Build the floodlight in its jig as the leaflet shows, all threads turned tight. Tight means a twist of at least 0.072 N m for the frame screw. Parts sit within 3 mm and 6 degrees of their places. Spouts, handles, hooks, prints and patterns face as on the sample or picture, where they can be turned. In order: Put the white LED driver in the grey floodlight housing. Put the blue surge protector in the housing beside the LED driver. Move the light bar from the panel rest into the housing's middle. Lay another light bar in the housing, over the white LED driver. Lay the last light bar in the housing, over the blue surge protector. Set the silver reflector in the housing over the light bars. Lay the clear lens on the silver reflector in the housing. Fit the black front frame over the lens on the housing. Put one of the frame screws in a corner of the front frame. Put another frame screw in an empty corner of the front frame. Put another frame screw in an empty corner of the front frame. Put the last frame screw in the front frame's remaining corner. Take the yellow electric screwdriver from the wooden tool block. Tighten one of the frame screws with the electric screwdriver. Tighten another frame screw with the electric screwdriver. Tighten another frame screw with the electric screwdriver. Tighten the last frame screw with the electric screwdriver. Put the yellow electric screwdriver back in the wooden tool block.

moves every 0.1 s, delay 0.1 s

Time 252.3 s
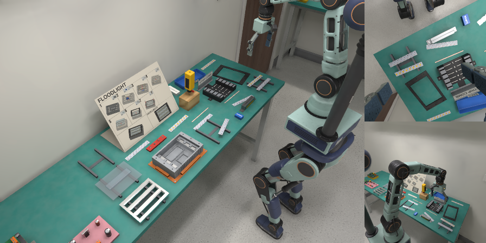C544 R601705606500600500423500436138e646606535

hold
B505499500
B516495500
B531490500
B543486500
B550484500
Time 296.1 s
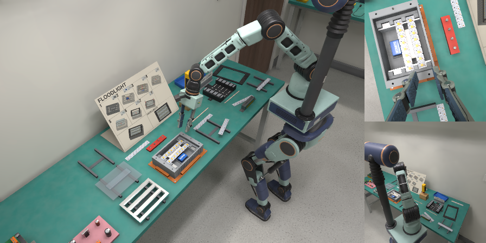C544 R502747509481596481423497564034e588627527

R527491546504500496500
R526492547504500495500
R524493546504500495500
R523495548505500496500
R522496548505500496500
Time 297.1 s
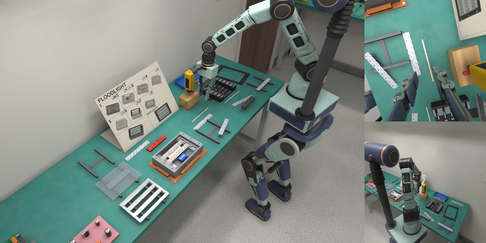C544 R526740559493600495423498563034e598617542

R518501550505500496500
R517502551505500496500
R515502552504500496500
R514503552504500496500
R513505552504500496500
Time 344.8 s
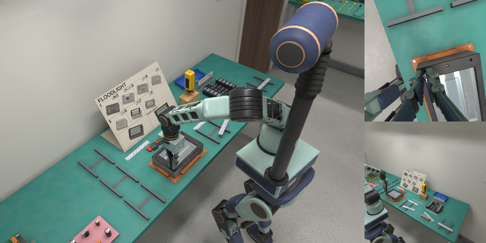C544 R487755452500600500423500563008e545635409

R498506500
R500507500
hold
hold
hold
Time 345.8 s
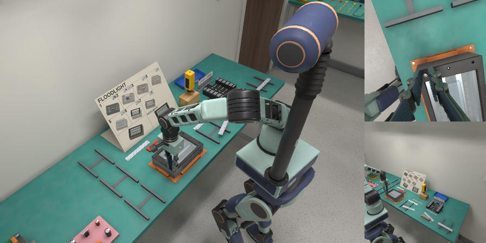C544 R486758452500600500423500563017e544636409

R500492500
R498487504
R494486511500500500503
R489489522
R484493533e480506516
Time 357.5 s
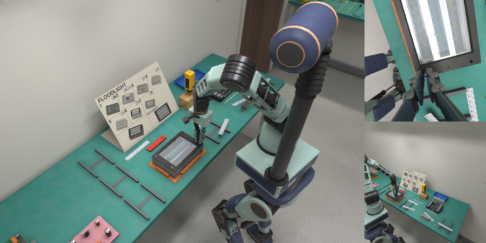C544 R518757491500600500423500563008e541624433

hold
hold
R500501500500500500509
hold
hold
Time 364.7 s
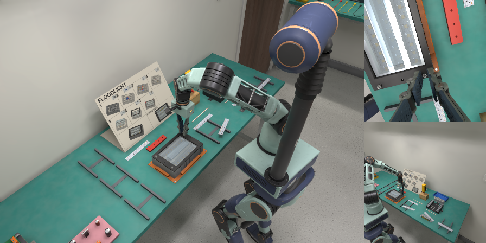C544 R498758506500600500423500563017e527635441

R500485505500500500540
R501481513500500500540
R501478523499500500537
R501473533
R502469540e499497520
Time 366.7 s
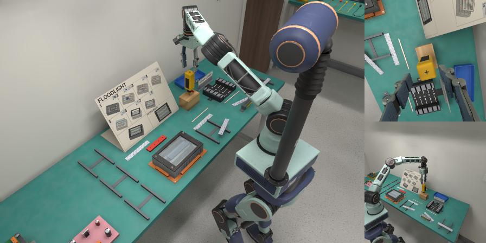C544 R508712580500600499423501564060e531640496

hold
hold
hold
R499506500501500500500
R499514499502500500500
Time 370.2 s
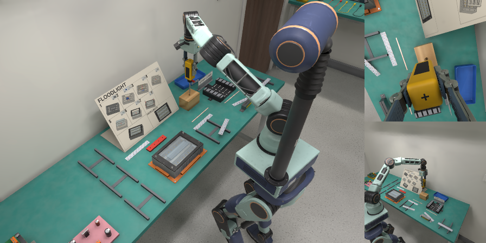C544 R508716576499600501423499564041e530638489

R505492455
R506494449
R506497447e509478454
R506499447e511481456
R505500448498500499500e514483459
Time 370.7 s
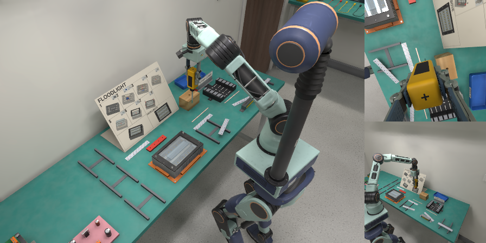C544 R512713549499600502423498564041e535625464

R505501447
R505502447
R505502448
R505503448e523489463
R505503448e523493463
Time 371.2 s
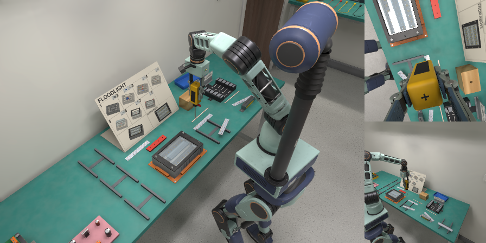C544 R515715523499600501423499564041e545618447

R504503448
R504503448
R505503451498500499500
R504503461e511507469
R503501474e500512472
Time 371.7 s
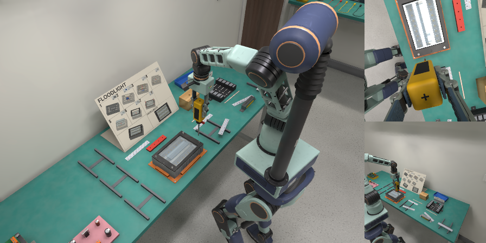C544 R518717494500600500423500564041e560616424

R501500486e498509483
hold
hold
hold
R499502499501499500500
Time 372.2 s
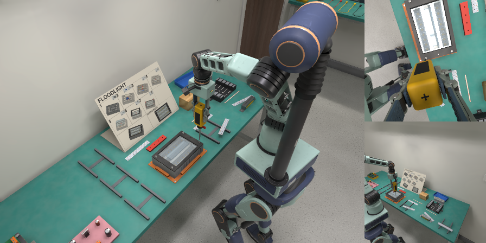C544 R518717491500600499423501564041e560618419

R498505500502500500500
R499507500
R500507500
R500507500
R500507500
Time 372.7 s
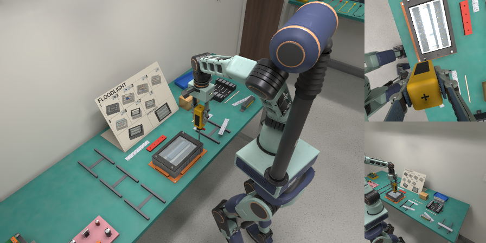C544 R518720491500600501423500564041e558619419

R500508500
R500509500
hold
hold
hold
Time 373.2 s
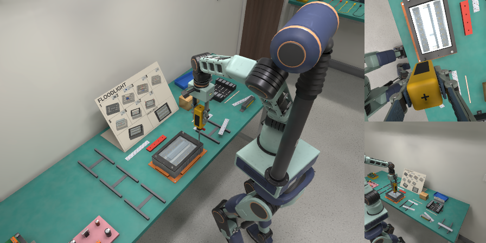C544 R518720491500600500423500564041e558619419

hold
hold
hold
hold
hold
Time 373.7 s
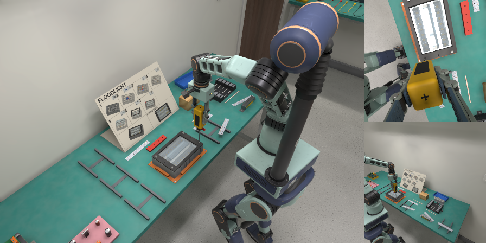C544 R518720491500600500423500564041e558619419

hold
R500508499
R500508500
hold
hold
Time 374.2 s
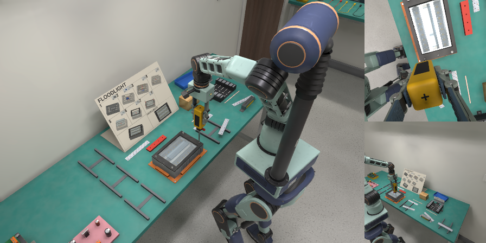C544 R518721491500600500423500564041e558619419

hold
hold
hold
hold
R500507499
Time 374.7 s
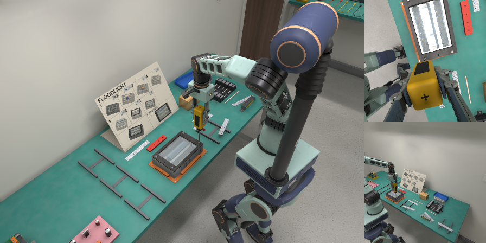C544 R518721491500600500423500564041e558619419

hold
R500507500
hold
R500507500
hold
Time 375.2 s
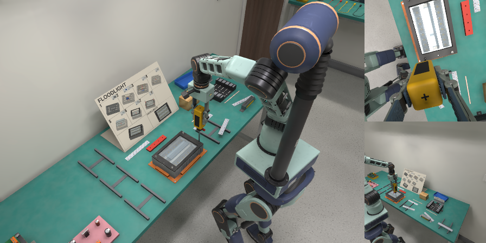C544 R518721491500600500422500562041e558619420

R500507499501502500500
hold
hold
R500507500
Re489512490
Re480522482
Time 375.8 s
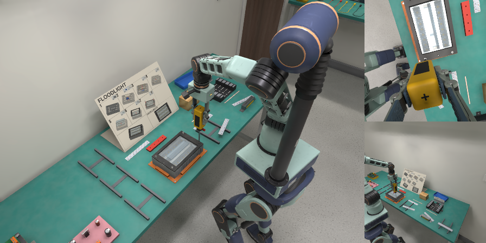C544 R518721491500600501422500562041e558619419

Re477527480
Re476530480
Re476532481
Re476533483
Re477535484
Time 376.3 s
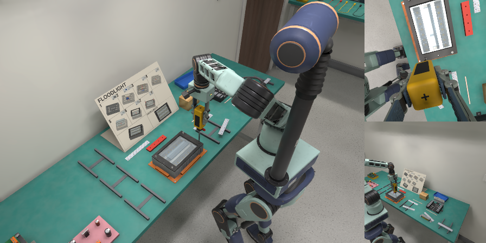C544 R518721491500600500422500562041e545635409

Re477537487
R499505500e481532489
R499500500e493515494
R499496500501500500500e503499498
R500495500501497501500
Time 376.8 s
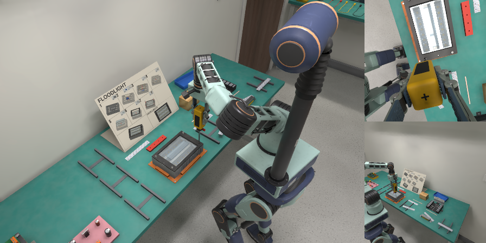C544 R518721491500600500422500563041e539645405

R500494500500494501500
R500494500
R500495500
R500494500
R499493498
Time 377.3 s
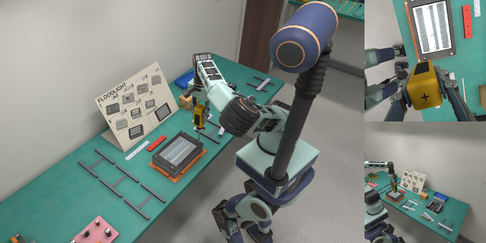C544 R518719491500600501419499558041e541642406

R494493492
R487495484
R479498475500501499500
R474500469500502500500
R471500466500502500500e508515481
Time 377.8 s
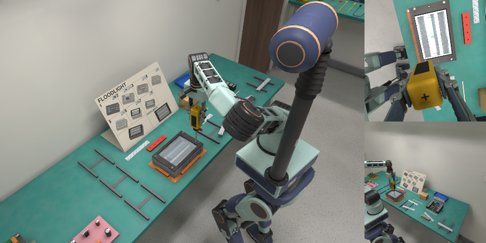C544 R511717482501600501419500559041e545646399

R470499463499502500500e501527480
R469499463499502501500e492543480
R469499464499502501500e488550483
R470499465499502500500e489546488
R473499469499502500500e491536494
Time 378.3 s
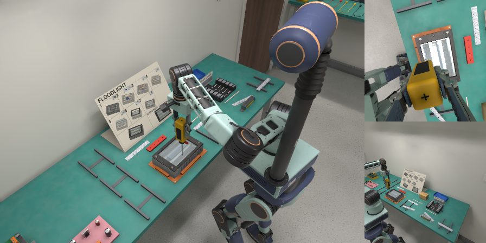C544 R496716464500600501421500562041e543662391

R479500477e495522497
R486501485499501501500e497513499
R494500493e497509500
Re499503500
R500499501
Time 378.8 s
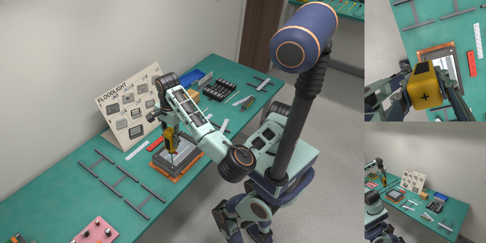C544 R487717452501600500423500563041e540675388

hold
R500500500
R500503499
R499506499
R499508499e498511499
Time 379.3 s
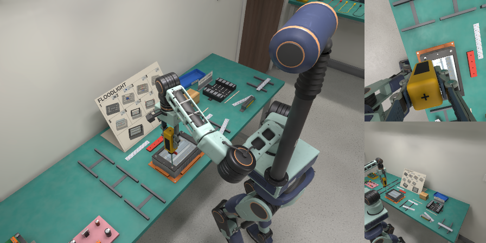C544 R487718452500600500423500564041e540676388

R500508500e497515499
R500507500
R500508500
hold
hold
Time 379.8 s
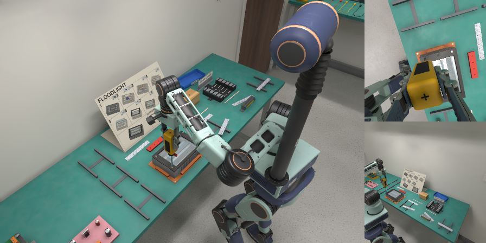C544 R487720452500600500423500563041e540679388

R499509500
hold
hold
hold
hold
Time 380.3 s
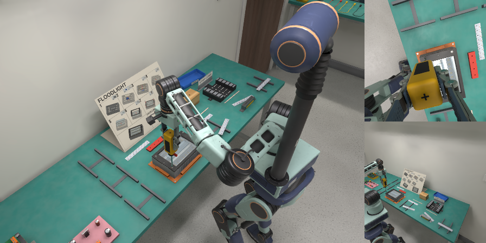C544 R487720452500600500423500563041e539679388

hold
hold
hold
hold
R500508499
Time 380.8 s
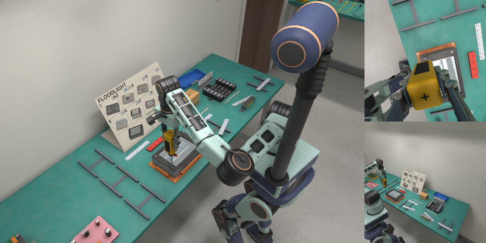C544 R487721452500600500423500563041e539679388

hold
hold
R499508500
hold
hold
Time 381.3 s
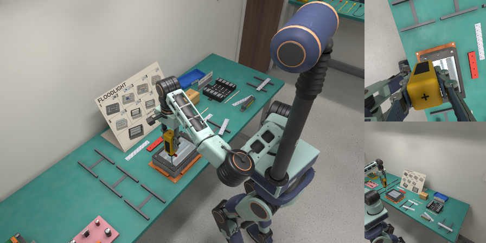C544 R487721452500600500423500563041e539679388

hold
hold
hold
hold
hold
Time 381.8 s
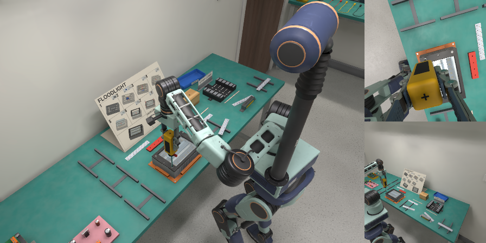C544 R487721452500600500423500563041e539679388

hold
hold
R500506499
hold
hold
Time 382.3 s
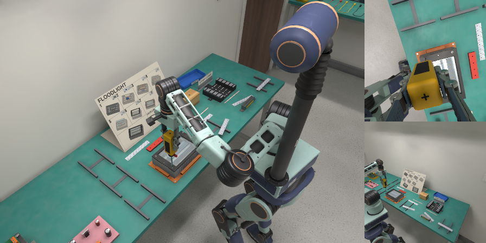C544 R487721452500600500422500563041e540680388

hold
hold
hold
hold
hold
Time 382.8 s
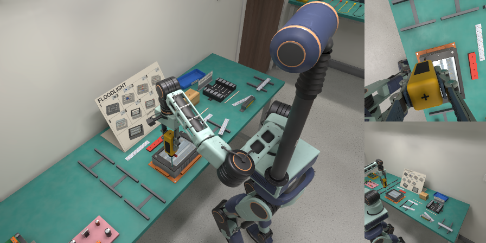C544 R487721452500600500421500562041e540680388

hold
R500501500
R500496500
R500495500500498500500
R500494500500494500500
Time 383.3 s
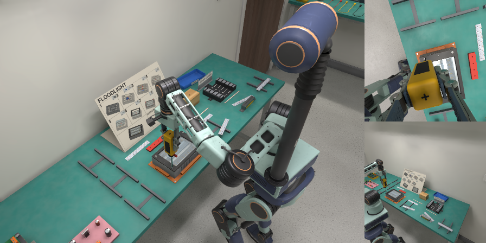C544 R486721452500600500422500562041e540679388

R500493500
R500494500
R500494500
R500494501e502489501
R496495504e501482504
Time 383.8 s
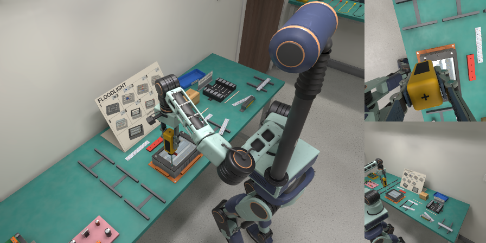C544 R486718452500600500419500558041e540675388

R491496509500501500500e498478508
R482497517500502500500e491473517
R474498523499502500500e486469525
R470498526499503501500e484469530
R471497525500503502500e483479529
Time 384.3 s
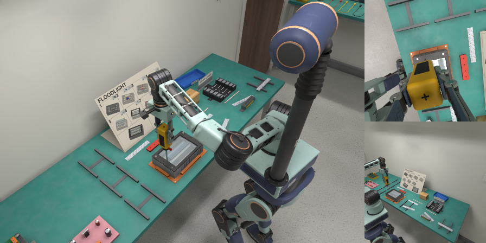C544 R477717460501600499420502561041e534661399

R477498520e485492522
R483500514501502501500
R491501507
hold
hold
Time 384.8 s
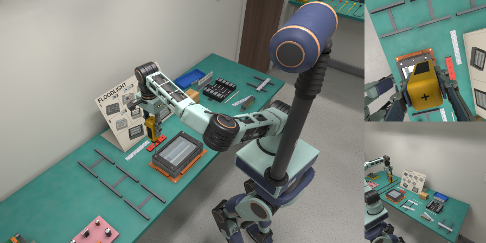C544 R467717468500600500423500563041e529659406

hold
R499503500
R499506500
R499508500
R500507499
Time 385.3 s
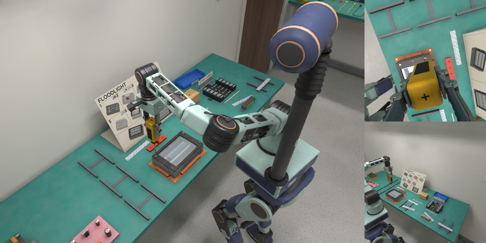C544 R467719468500600500423500563041e529660406

R500507499
R500507499
R500508499
R500509499
hold
